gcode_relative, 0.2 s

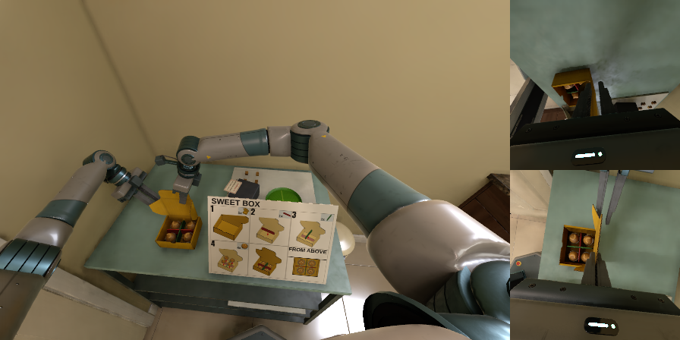R 648 93 167, 13 31 -94, 92 -39 0, 1. L 705 200 107, -20 -46 -87, 92 -40 0, 17. Base. Camera 136 -25 756, 68 -23 -69, -32 -95 0

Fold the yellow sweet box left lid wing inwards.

T1 G91 G1 X-0.2 Y0.5 Z0.1 A0.0 B0.0 C0.0 S0.0
T2 G91 G1 X-5.8 Y-5.2 Z0.4 A-0.4 B0.2 C0.1 S27.7
